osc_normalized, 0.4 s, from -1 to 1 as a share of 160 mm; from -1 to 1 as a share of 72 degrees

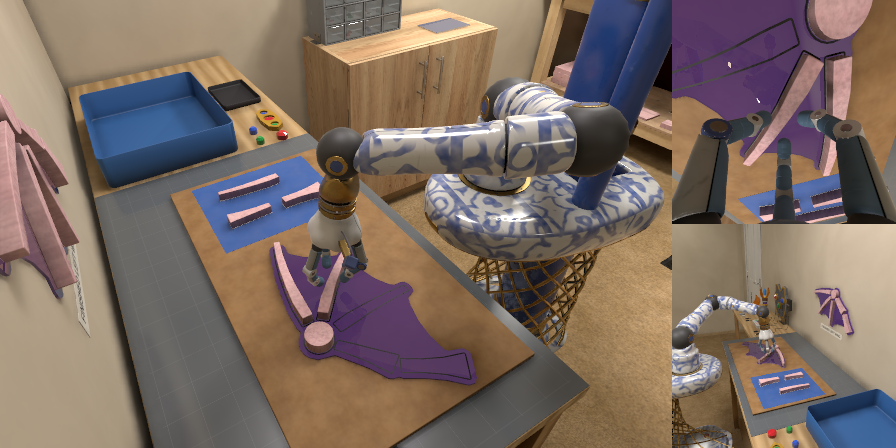R 498 160 47, 10 -4 -99, 84 -53 11, 35, tips 0 -25 146, 22 14 147, -22 13 147. Camera 631 689 624, -20 -73 -65, -95 30 -4

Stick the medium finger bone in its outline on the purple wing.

[0.053, -0.037, 0.082, -0.047, -0.168, 0.001, 0.52, 0.000, 0.000, 0.000, -0.001, -0.007, -0.001, 0.007, 0.000, -0.004]
